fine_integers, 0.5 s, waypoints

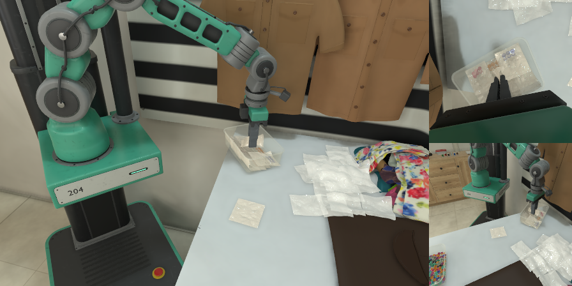R 221 473 774, -5 4 -100, 91 -41 -6, 2. Camera 834 -34 1291, -72 43 -55, 51 86 1
22136,47253,77353,-25845,-16778,275,238

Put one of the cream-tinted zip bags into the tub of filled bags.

22135,47256,76338,-25807,-16715,212,458
